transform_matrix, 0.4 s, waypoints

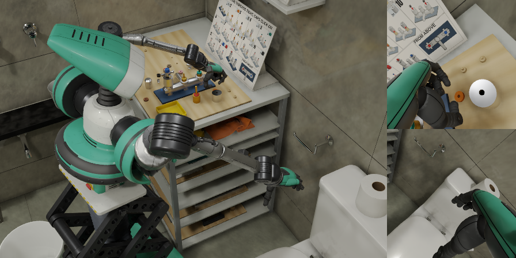R 362 -468 933, 1 0 -100, 100 0 1, 96, tips 15 -12 123, 21 106 124, 4 106 125, -13 107 122, -28 104 102. L 637 154 875, 0 0 -100, -99 12 0, 18, tips 17 -23 106, 17 -70 108, 6 -44 74, -10 -40 66, -21 -39 59. Base. Camera -407 -1041 2045, 45 59 -67, 77 -63 -4
right matrix: 0.002 1.000 0.006 0.362 1.000 -0.002 -0.001 -0.468 -0.001 0.006 -1.000 0.933; gripper: 0.096; thumb: 0.015 -0.012 0.123; index: 0.021 0.106 0.124; middle: 0.004 0.106 0.125; ring: -0.013 0.107 0.122; little: -0.028 0.104 0.102
left matrix: -0.115 -0.993 -0.004 0.637 -0.993 0.115 0.003 0.154 -0.002 0.004 -1.000 0.875; gripper: 0.018; thumb: 0.017 -0.023 0.106; index: 0.017 -0.070 0.108; middle: 0.006 -0.044 0.074; ring: -0.010 -0.040 0.066; little: -0.021 -0.039 0.059
base: 0.000 0.000 0.000

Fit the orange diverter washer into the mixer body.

right matrix: 0.003 1.000 0.008 0.362 1.000 -0.003 -0.001 -0.468 -0.001 0.008 -1.000 0.933
left matrix: -0.038 -0.999 -0.006 0.637 -0.999 0.038 0.002 0.157 -0.002 0.006 -1.000 0.842; thumb: 0.016 -0.023 0.106; ring: -0.010 -0.040 0.065; little: -0.022 -0.039 0.059
